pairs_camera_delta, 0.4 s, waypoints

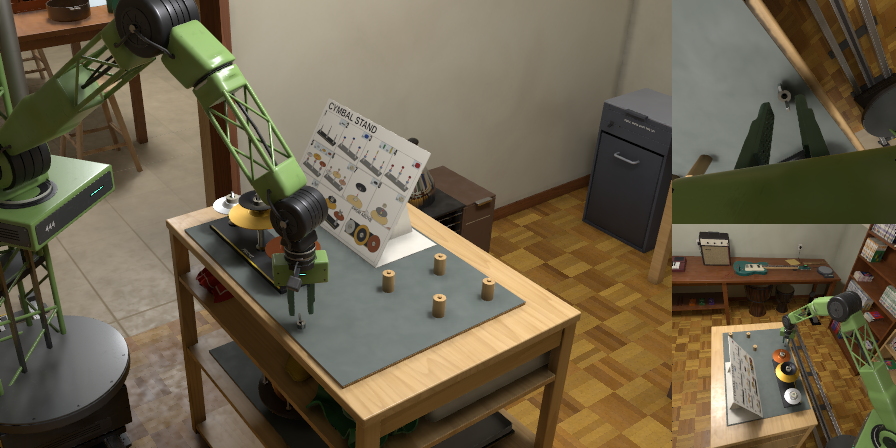R -74 188 1668, -1 87 50, -99 7 -13, 29. Base. Camera 1805, 0 -87 -50

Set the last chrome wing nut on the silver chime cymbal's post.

position x=+0 y=+33 z=+19 rotation rx=+0.3 ry=-3.9 rz=-2.4 | base forward=+0 left=+0 turn_left=+0.0
